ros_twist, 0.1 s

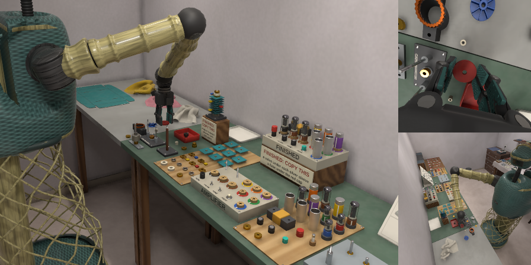R 629 -21 77, 0 1 -100, 100 -1 0, 46. Base. Camera -321 -1737 819, 52 77 -38, 83 -55 2

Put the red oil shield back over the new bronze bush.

twist: {linear: {x: -0.091, y: -0.052, z: 0.178}, angular: {x: 0.00, y: 0.00, z: 0.00}}
gripper: {position: 0.041}
cmd_vel: {linear: {x: 0.000, y: 0.000}, angular: {z: 0.00}}
